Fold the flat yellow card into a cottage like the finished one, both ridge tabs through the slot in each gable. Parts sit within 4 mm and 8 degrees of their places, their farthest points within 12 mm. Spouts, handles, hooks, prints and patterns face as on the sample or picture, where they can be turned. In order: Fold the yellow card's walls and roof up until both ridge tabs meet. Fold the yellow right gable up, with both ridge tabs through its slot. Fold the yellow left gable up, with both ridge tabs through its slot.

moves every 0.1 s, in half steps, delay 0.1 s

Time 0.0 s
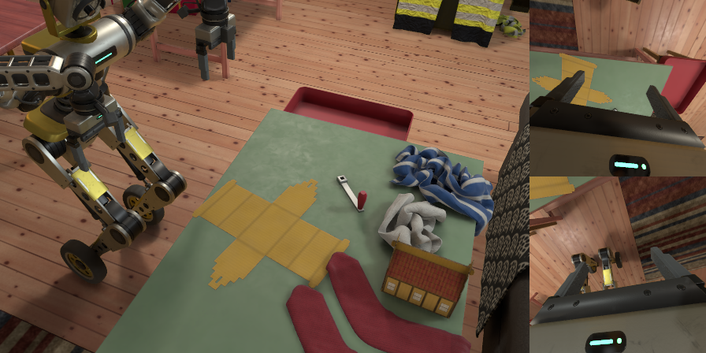C543 R406679459500600500450500414110e334624453 L469662526500600500550500587110e453619595

hold
E509504
E530513
E550522
E557524
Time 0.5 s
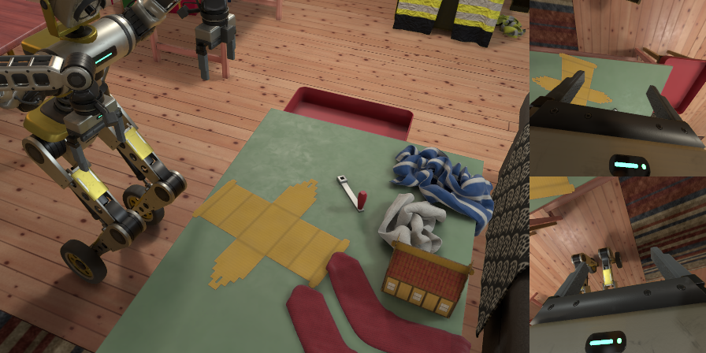C543 R406679459500600500450500414110e334624453 L469662526500600500550500587110e453619595

E542518
hold
hold
hold
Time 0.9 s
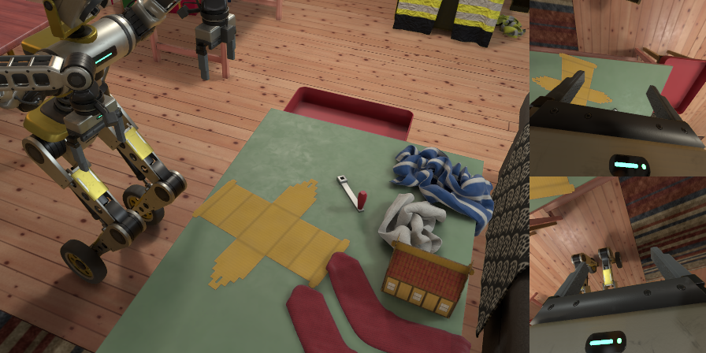C543 R406679459500600500450500414110e334624453 L470662526500600500550500587110e453619595

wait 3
B501500499
B508500492
B522500478
R501502497 B537499462
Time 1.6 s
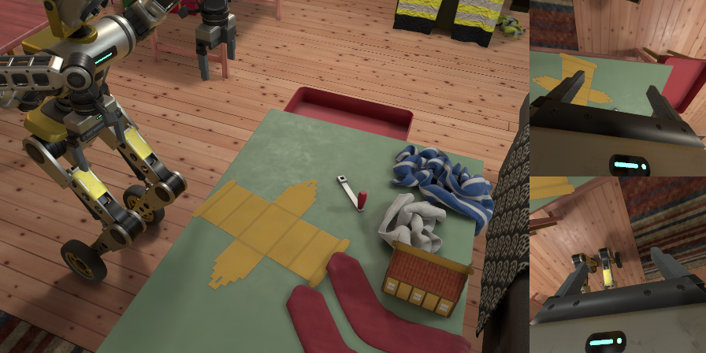C543 R406679458500600500449500414110e334624452 L470661525500600500551500586110e454619594

L502502495 B549498449
R499502498 B556497442
B559496439
B556497442
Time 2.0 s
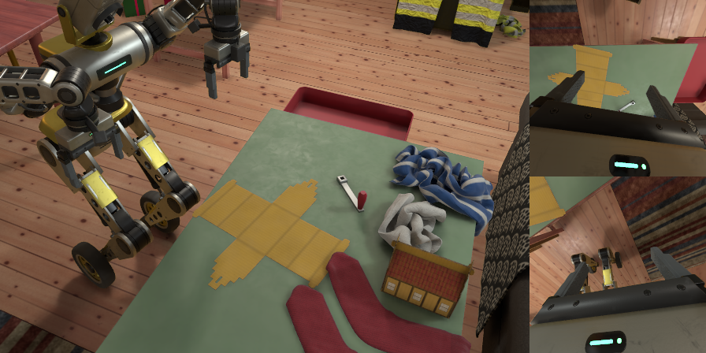C543 R407679442500600500438500422110e335624446 L479661499500600500562500578110e472619570

B548498450
B536499462
B521499477
L500500503
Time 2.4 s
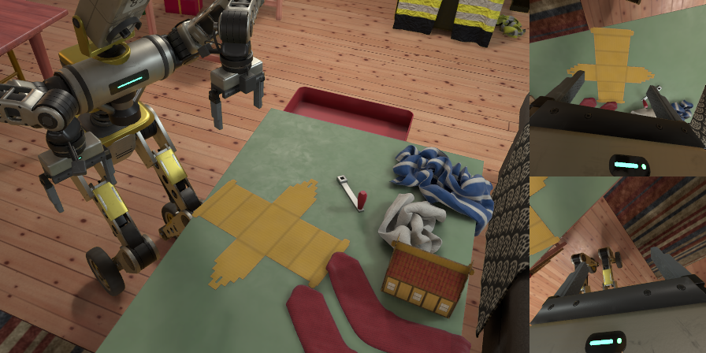C543 R405680424500600500427500432110e334624440 L485662470500600500573500568110e489619541

R500498503
R501498502
hold
hold
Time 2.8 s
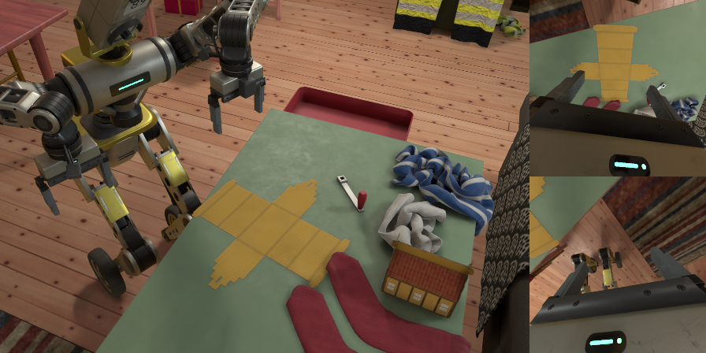C543 R405679423500600500426500433110e334624439 L485662468500600500574500567110e490619539

hold
R500504500 L500504500
R500516500e500516500 L500516500e500516500
R500532500e500532500 L500532500e500532500
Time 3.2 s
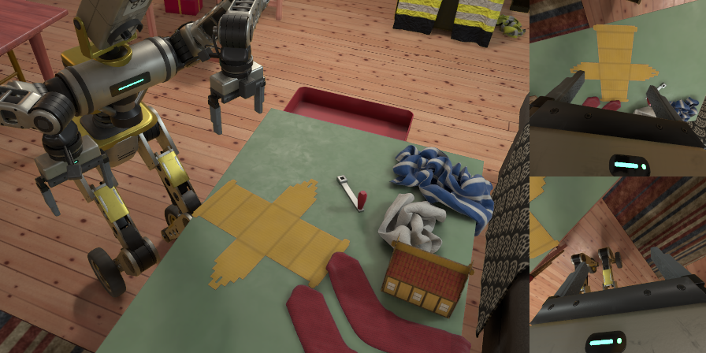C543 R405680423500600500426500433110e334624439 L485662468500600500574500567110e490619539

R500542500e500542500 L500542500e500542500
R500540500e500542500 L500540500e500542500
R500530500e500534500 L500530500e499532498
hold
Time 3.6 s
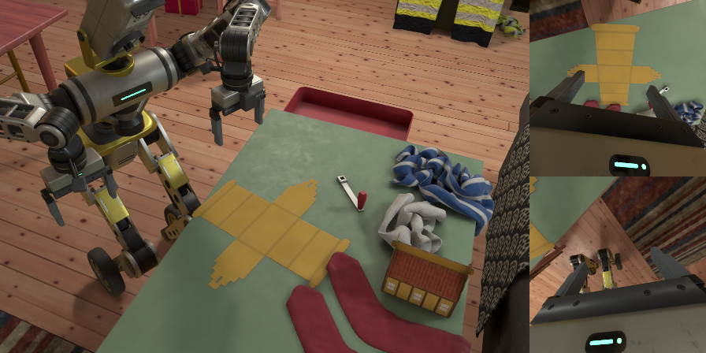C543 R405688423500600500426500433110e334631439 L485671468500600500574500567110e491627539

hold
hold
hold
hold
hold
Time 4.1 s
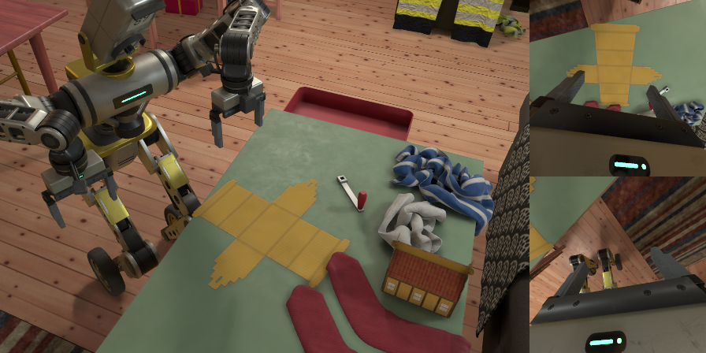C543 R405689423500600500426500433110e334633439 L485671468500600500574500567110e490629539

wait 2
Re501494504
Re503484513
Re505478519
R499500506503500498460e499484518 L505504504500496500460
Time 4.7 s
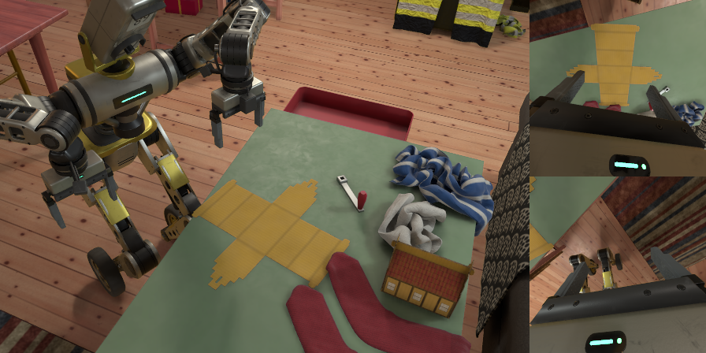C543 R405689423500600500426500433110e335632440 L485671468500600500574500567110e490629539

R494506522511502489460e475506507 L519514511500482500460
R489510541521502478460 L536526520500466500460
R485514559530504470461 L553536530500452500460
R484518571537504463500 L563544535500444500468
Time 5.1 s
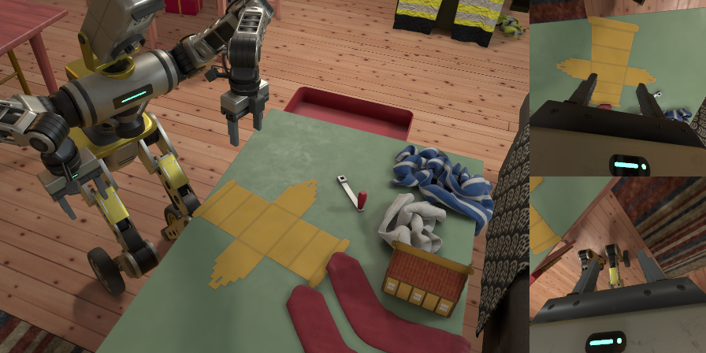C543 R403690429511599511426515435052e329633442 L490675471500600500562500579055e492629541

R483518576541504461500 L568550539500438500500
R488514575541504461500 L568550539500438500500e522512538
R494510568539504465500 L564544537500442500500e523516536
R500510558535504467500 L556538533500448500500e526524530
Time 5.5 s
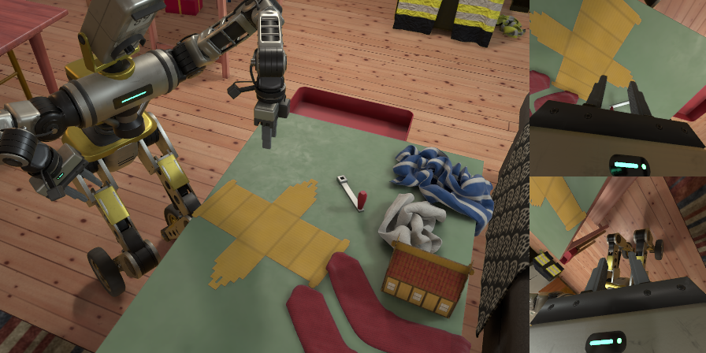C543 R400694445538585536434553447038e312658440 L505686479500600500521500598038e498632550

R511510557535504467500 L557542531500448500500e528528529
R525508559537504463500e516674511 L564546537500442500500e532536531
R551504556541504461500 L570550542500436500500e536546533
R584502546541504461500 L572552540500434500500e532546531
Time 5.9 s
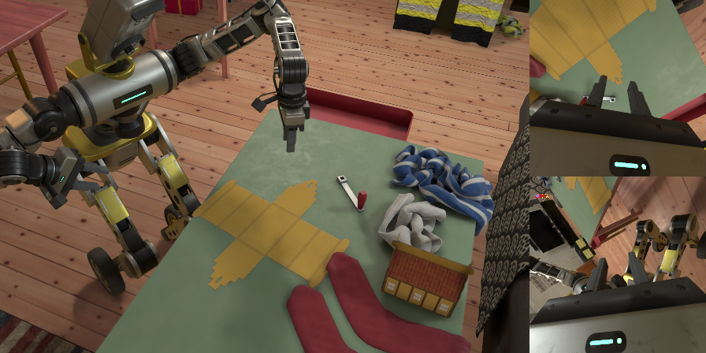C543 R404695457559560555450580467038e310694440 L518695486500600500480500598038e504638557

R606502532537504463500e550562486 L569556537502436499500e526544528
R616504522534504466500e585596482 L563562532502438499500e523544523
R612512517531504468500 L552570525500442500500
R593530516528504471500 L538582516500450500500
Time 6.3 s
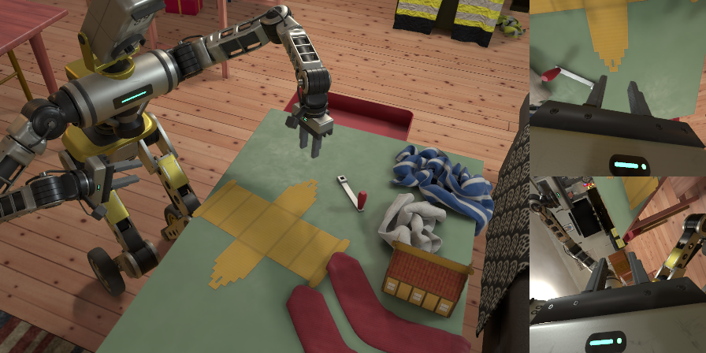C543 R426696464571526565472596492038e320711438 L532707494500600500438500579038e510648562

R567544514526504475500 L521586507499460498500e517544502
R535552509519504482500 L506576498499474498500e514542499
R512542506510504490500 L499552496500486500500
R501522502504502495500 L498522494
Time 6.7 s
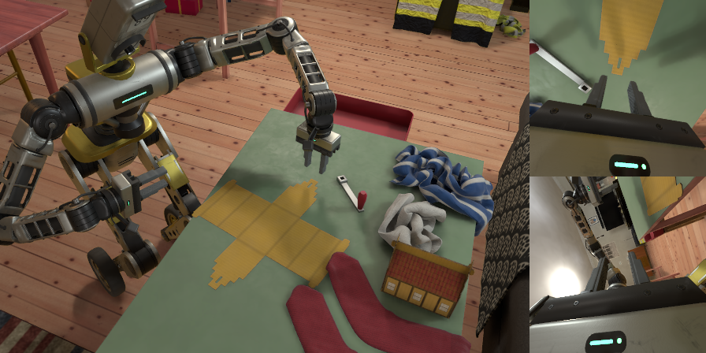C543 R438705467575504566488599508038e332729445 L535724495500600500420500560038e514657563

L499506498
hold
hold
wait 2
L500512500
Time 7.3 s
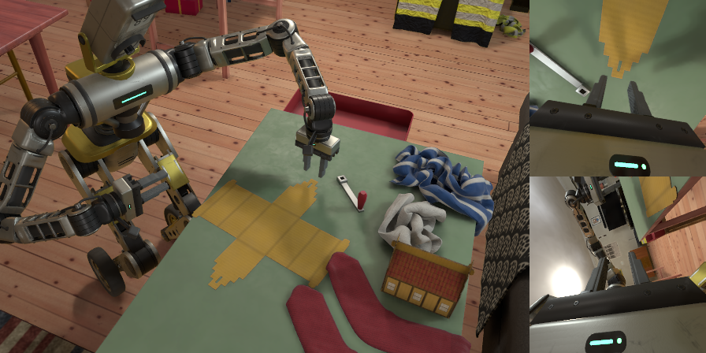C543 R438706467575502566490599509038e331731448 L535725495500600500420500559038e514658562

L501528502
L501542502
L501546502
L500538500
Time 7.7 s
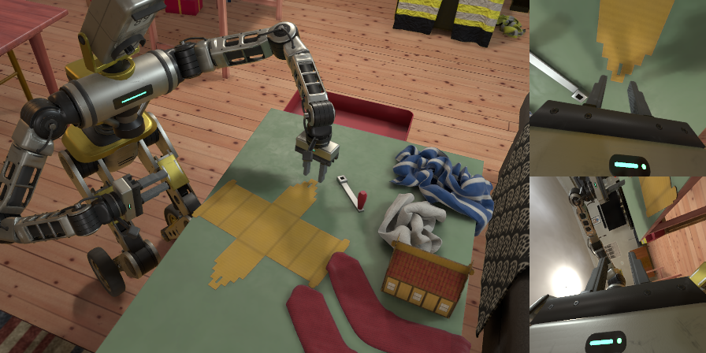C543 R438706467575502566490599509038e331731448 L535732495500600500420499559038e515660562

L500524500
hold
R502502499
hold
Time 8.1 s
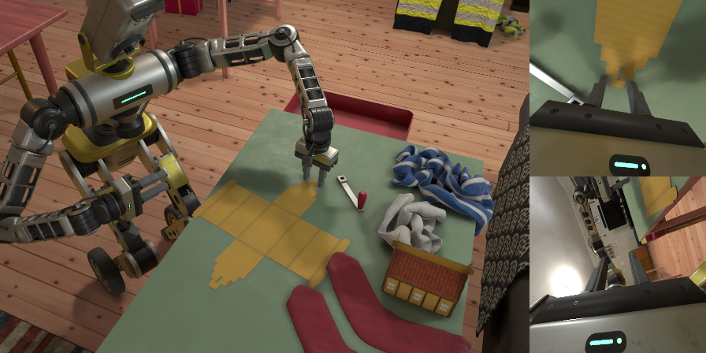C543 R438706467575502566490599509038e331731448 L535735495500600500420500559038e515662562

hold
R500516500 L500506500500500500484
R501536502 L497506502500502500500
R501556502 L483506518500510500500
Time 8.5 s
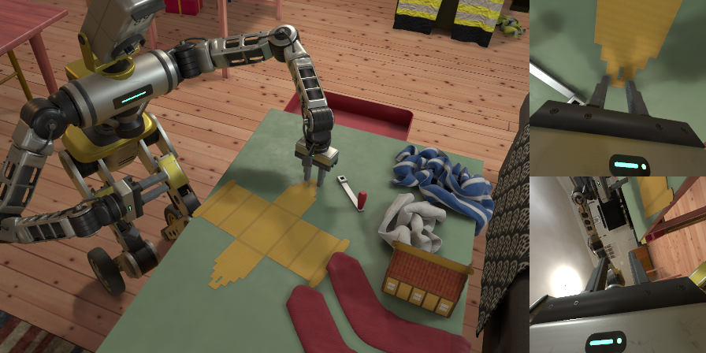C543 R438709467575502566490599509038e331731448 L535735495500600500420500559023e515662561

R501564502 L470506536500516500500
R501556502 L473506534501512502500
R501540502
R500522500
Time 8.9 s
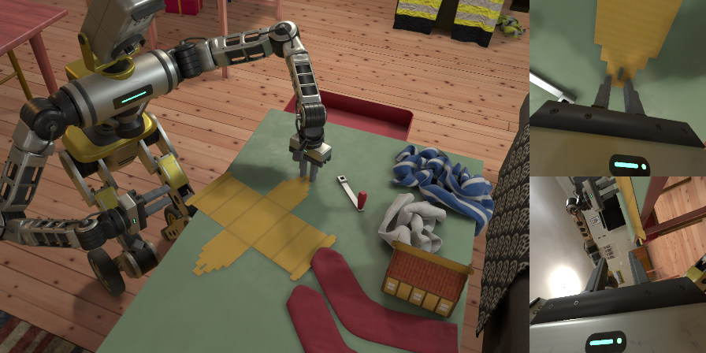C543 R438721467575502566490599509038e330735454 L532735499501600499425501566023e515662567

hold
hold
hold
L500500500500500500500
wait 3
L500500500500500500515
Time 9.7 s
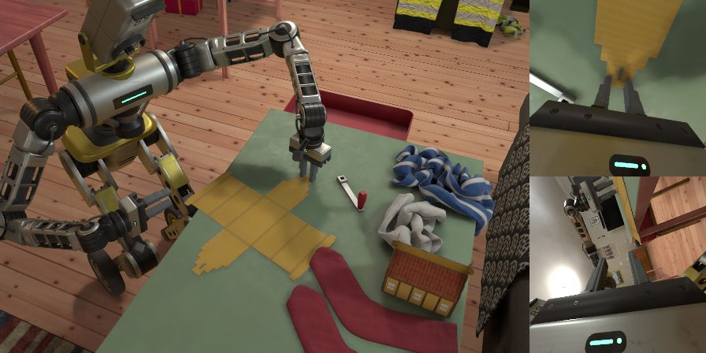C543 R438722467575502566490599509038e330736455 L532735499500600499425501566023e515662567

hold
hold
hold
R504506502 L500492503
R509518505 L498472504501500502500
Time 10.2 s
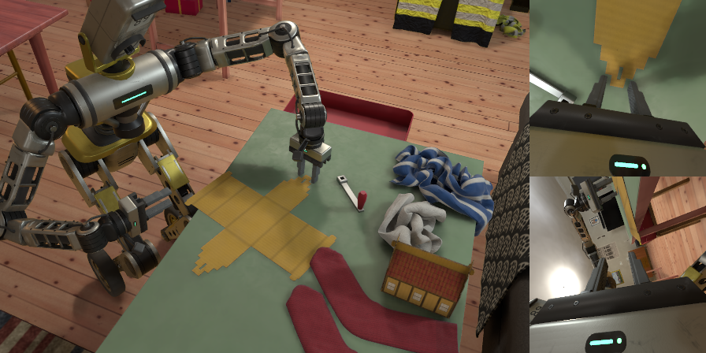C543 R438722467575502566490599509038e330736455 L532735499500600499425501566038e515662567

R516534511 L497446500498498501500
R522550516 L500424480493490501500
R529552521 L500426454484480502500
R534540527 L503454419472468504500
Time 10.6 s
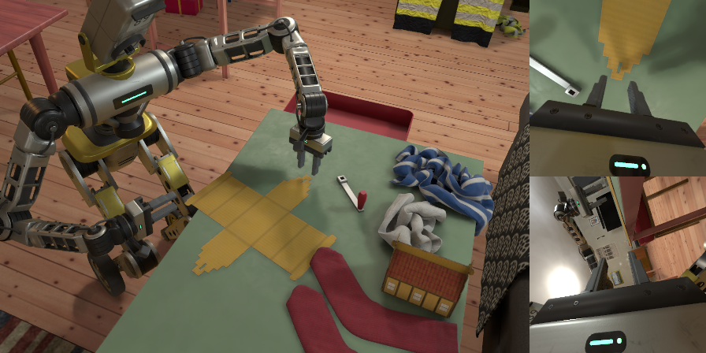C543 R441729469575502566490599509038e332738457 L531725498500600497423502563038e514659569

R536524530 L505484395461460505500
R537512532 L506500387458456505500e500506464
R535504529 L507504385458454505500e499506463
R527500522 L507502385458452505500e499510460
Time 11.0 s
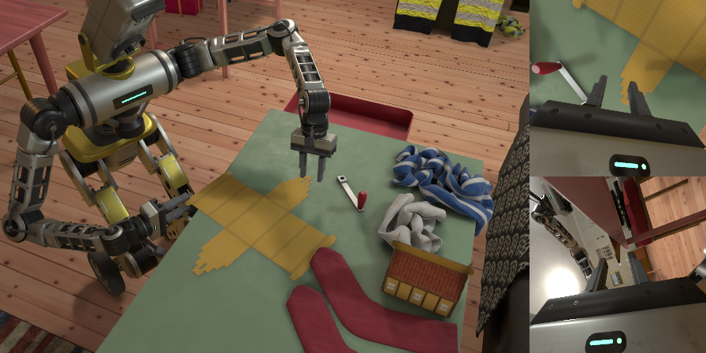C543 R449735476575502566490599509038e339742460 L532719478501596473409511539038e514658563

R517500515 L509502387456454506500e498512458
L509502387455454504500
R501500502 L511502387455454504500
L513500389458452505500
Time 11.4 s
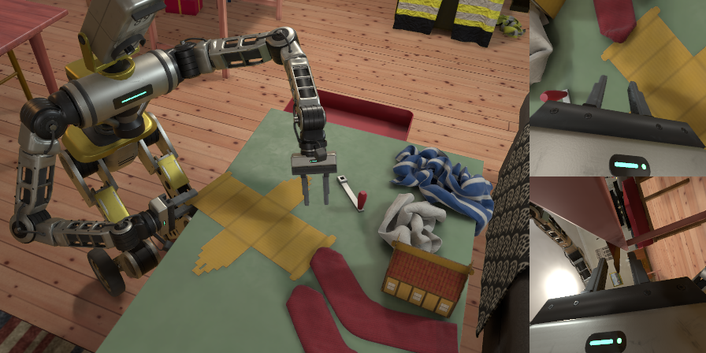C543 R453735479575502566490599509038e342744461 L534719454511584447401514502038e513660553

L514502391458454505500
L511506390458456505500e472518415
L512520402462462504500e472538418
L512540427476476501500
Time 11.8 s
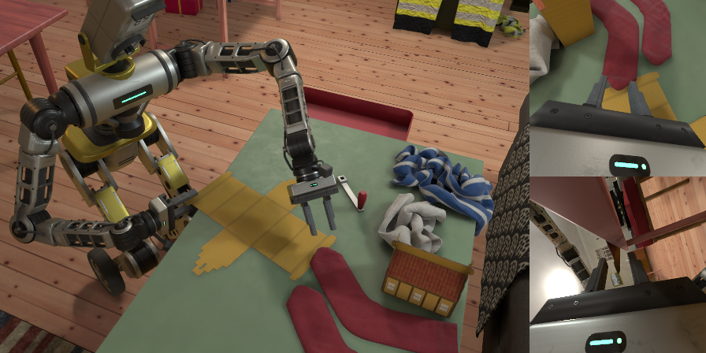C543 R453735479575502566490599509038e342744461 L537720431529567431406505466038e509662537

L513554455490488500500
L510552474
L507540487499500498500
L504526495
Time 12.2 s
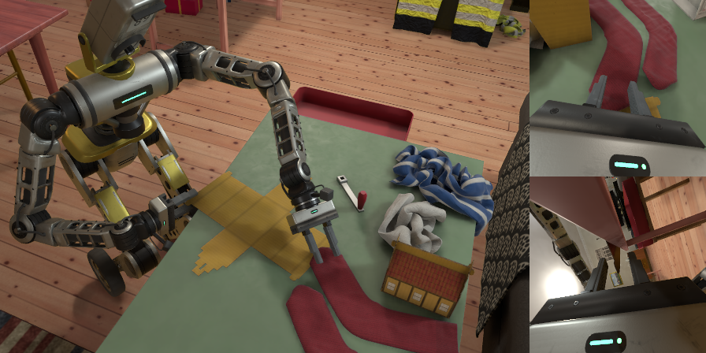C543 R453735479575502566490599509038e342744461 L539729420536560428411500454038e504672526

L502514499
L500508500
hold
hold
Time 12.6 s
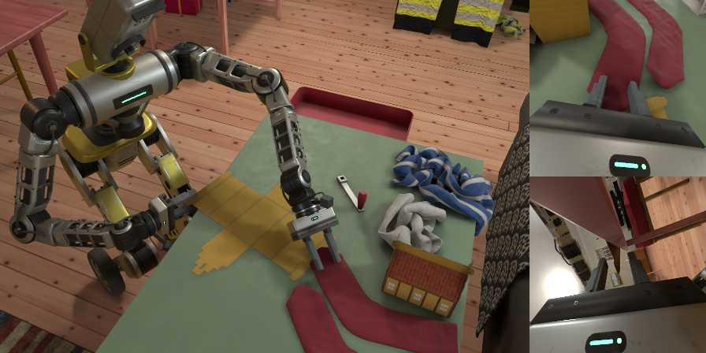C543 R453735479575502566490599509038e342744460 L539733419536559428411500455038e504675525

R500500500500498500463 L500504500
L500506500
R494500505 L502506499
R485502514 L506506495
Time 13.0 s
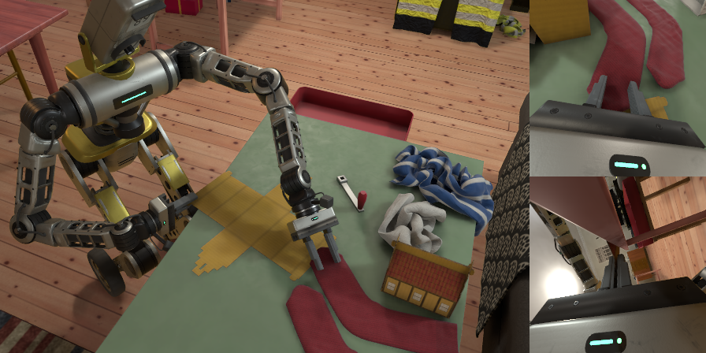C543 R453735479575502566490599509001e342744460 L539733419537559428411500455038e504675525

R474504522 L513506490
R468504527501500502500 L520506487
R470504523 L520506487
R478502517 L515506491
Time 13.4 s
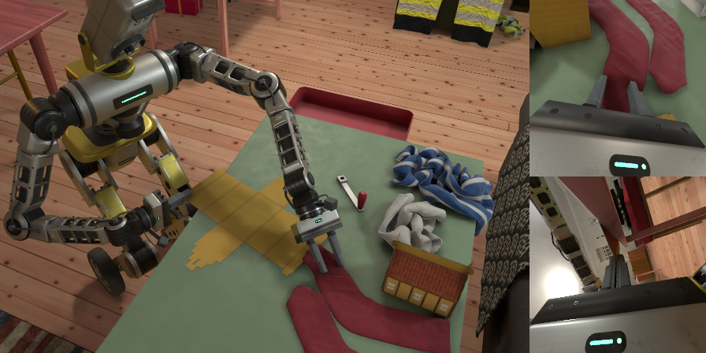C543 R448735483575501566490599509001e337743463 L542733417536559428411500455038e503677523

R486502511 L509506495
hold
hold
R498502504
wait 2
L504508499500498500496
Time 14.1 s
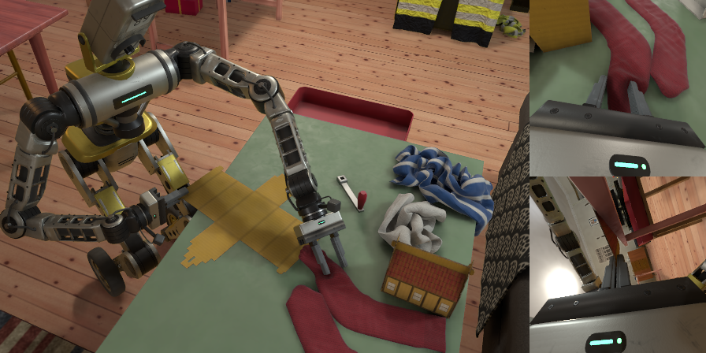C543 R446735485576501565490599509001e334743464 L543733416536559427410500455038e502679521

hold
L503510500502498499496
hold
L504510502503500500496
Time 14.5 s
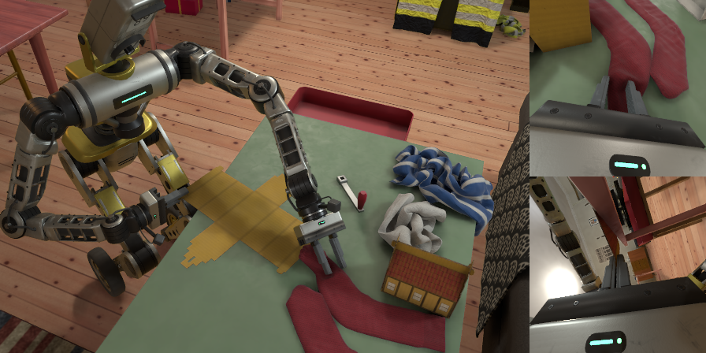C543 R446735485576501565490599509001e334743464 L543733416536558427411499455030e501679521

hold
L504510502503498500496
hold
L505510504502498499496
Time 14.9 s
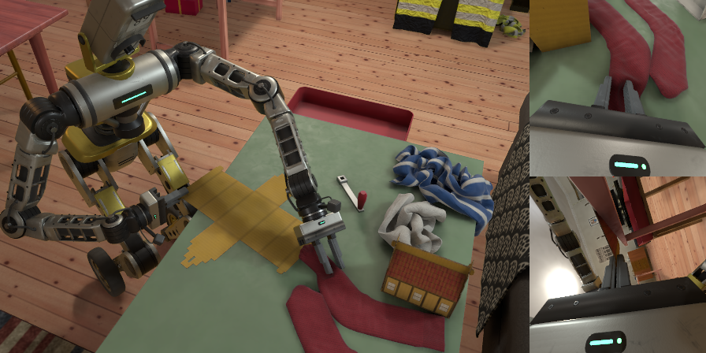C543 R446735485576501565490599509001e334743464 L543733416536558427411499455023e501679521

hold
L507510502502500499496
hold
L505510504504498499496
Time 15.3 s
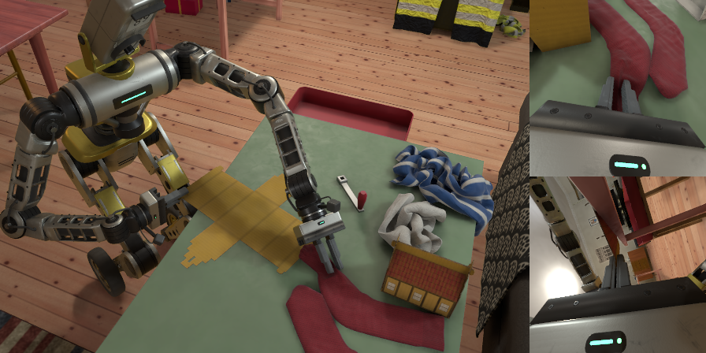C543 R446735485576501565490599509001e334743464 L543733416536558427410499455016e501679521

hold
L507510502502498499497
hold
L507510502503498500497
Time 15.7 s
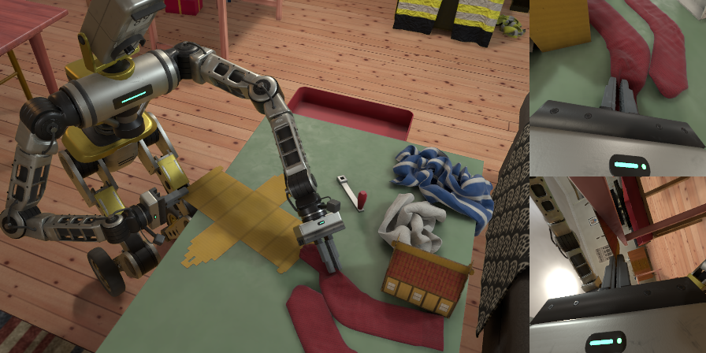C543 R446735485576501565490599509001e334743464 L543733416536558427411499455008e501679521

hold
hold
hold
L512508499500498497497
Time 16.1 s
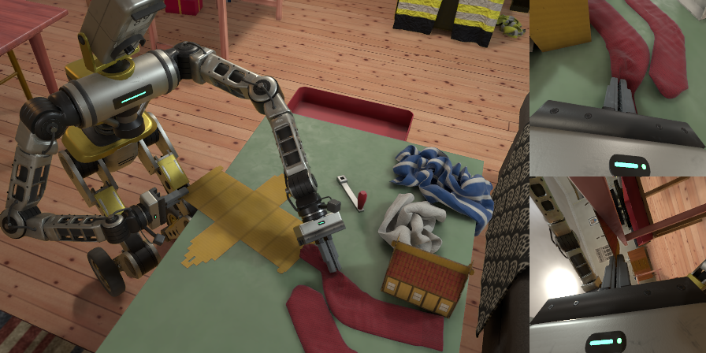C543 R446735485576501566490599509001e334743464 L543733416536559427411499455003e501679521

L518506494
L526502485499496498500
L531500481498494497506
L531498484496492495500
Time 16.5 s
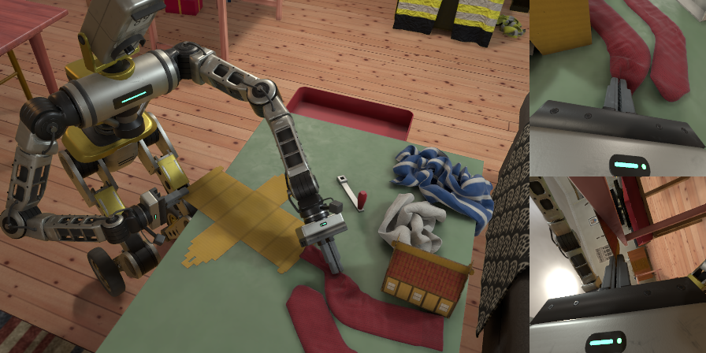C543 R446735485576501566490599509001e335743464 L545733414536558427411499455003e500682519

L519498488
hold
hold
hold
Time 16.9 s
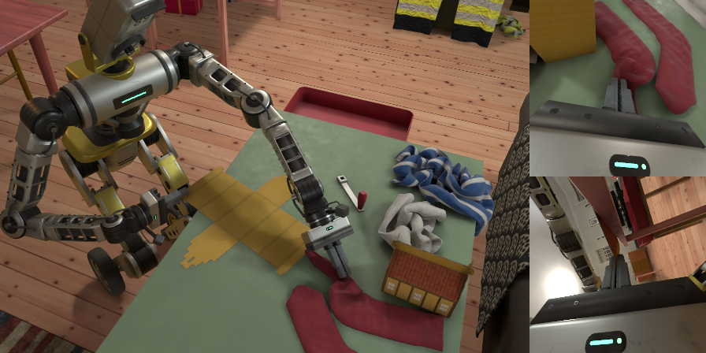C543 R446735484576501565490599509001e334743464 L548733412539557428412500452003e495686515

R489502511 L508498497496498498500
R482502516 L509498495496496498500
R474502522 L512498496495496496500
R470502526 L515496496496494495500
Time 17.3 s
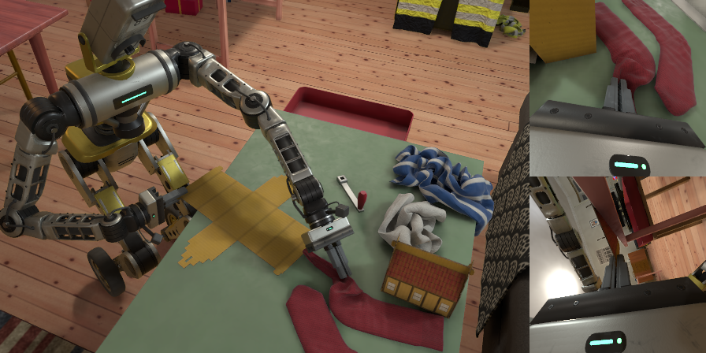C543 R445735485577502564490599509001e333742465 L548733411540556427413499451003e495686514

R470502526 L516496495496494495500
R472502526 L518496497
L516496498496496495500
R494502505
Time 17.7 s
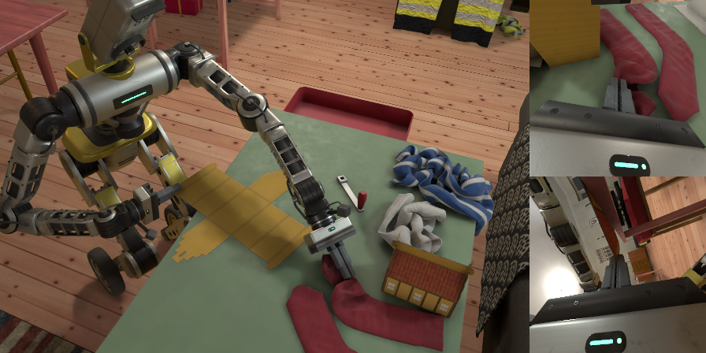C543 R440735489576502565490599510001e328741467 L551732411543554428414500449003e493687513

hold
L500500500
hold
hold
L502498493495498496500
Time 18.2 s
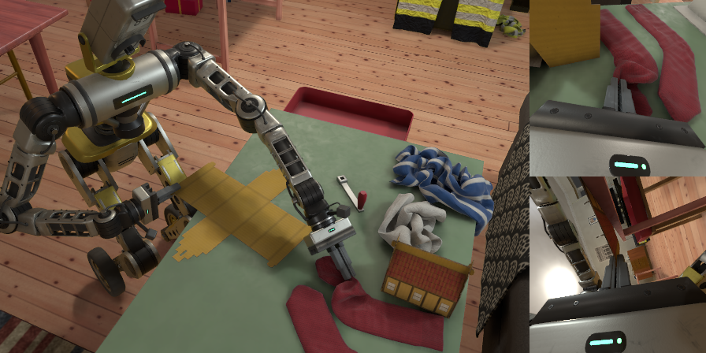C543 R440735489575501566490599509001e328741467 L551732411544553428414500449003e492688512

L504496489489494493500
L506496485487492493500
L505492486488494494500
L501496492492496496500
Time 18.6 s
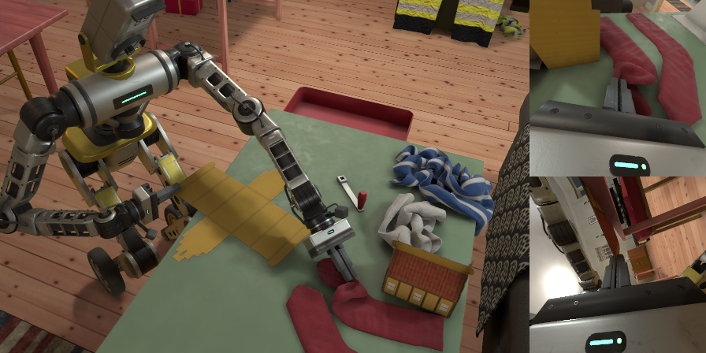C543 R440735489575501566490599509001e328741467 L552731409548547426416500446003e490690510

hold
hold
hold
L500500500500500500535
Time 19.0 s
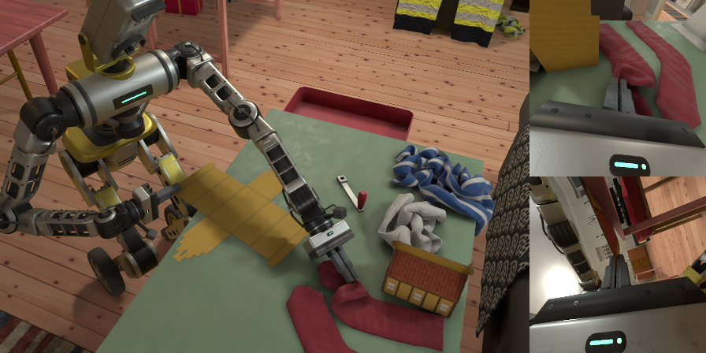C543 R440735489575501566490599509001e328741467 L552731408550544425417500444003e488691509

hold
hold
hold
L498490497
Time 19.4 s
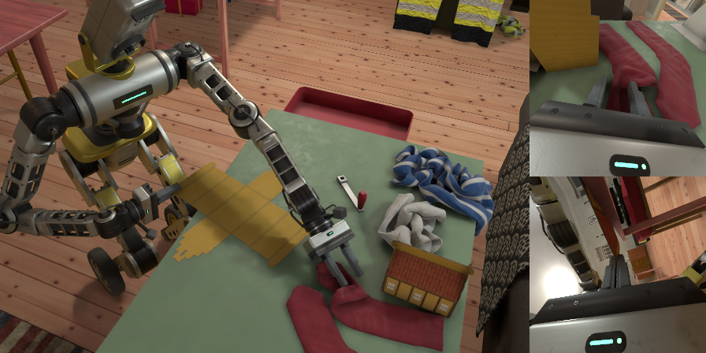C543 R440735489575501566490599509001e328741467 L552731408550544425417500444038e488691509

L494482502
L494480512
L496484518e535446526
L493482513e522454516
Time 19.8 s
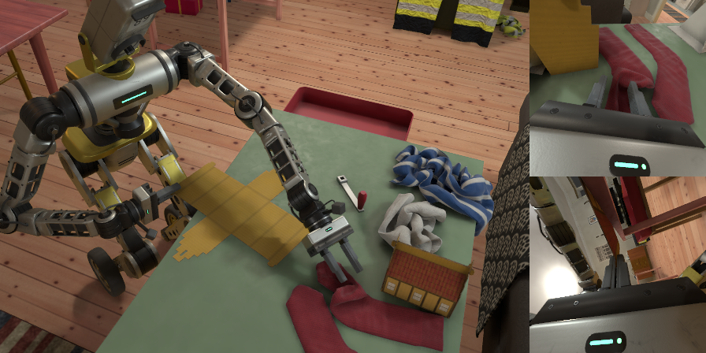C543 R440735489575501566490599509001e328741467 L551728409550544425417500444038e492685512

L491478512
L494478512
L491472515e525474529
L484450525e539466551
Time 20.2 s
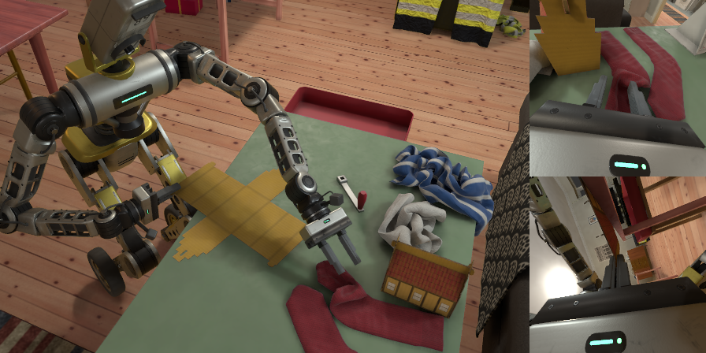C543 R440735489575501566490599509001e328741467 L550723411550544425417500444038e497677516

L480436530e539458553
L485454519e522470531
hold
hold
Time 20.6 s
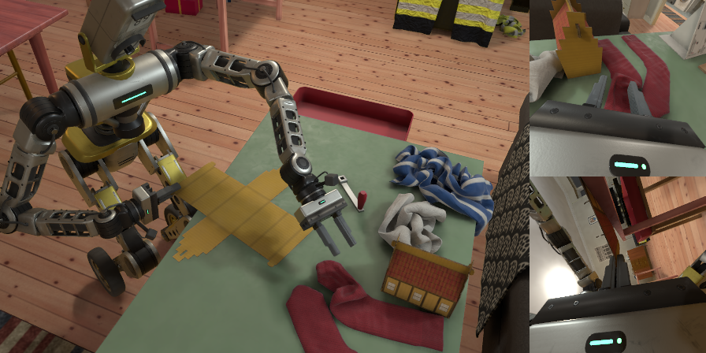C543 R440735489575502566490599509001e328741467 L546713416550544425417500444038e503670525

hold
hold
L499496521497504512500
L496490544494508525500
